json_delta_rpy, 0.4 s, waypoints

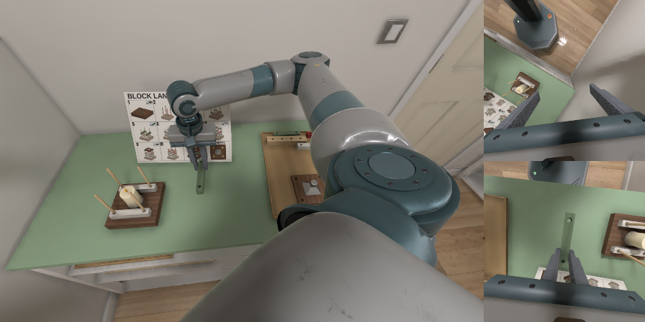R 501 -263 947, 0 0 -100, 68 74 -1, 21. L 562 290 1241, 0 0 -100, 0 100 0, 128. Base. Head -46 50. Camera 109 -55 1485, 44 -46 -77, -72 -70 0

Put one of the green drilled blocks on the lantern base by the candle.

{"right": {"position": {"x": 110.3, "y": 132.6, "z": 46.8}, "rotation": {"roll": -0.1, "pitch": 0.1, "yaw": 0.6}, "grip": 0.00}, "left": {"position": {"x": -0.1, "y": 0.8, "z": -0.1}, "rotation": {"roll": -0.1, "pitch": -0.1, "yaw": 0.0}}, "head": {"pan": 0.1, "tilt": 0.0}}
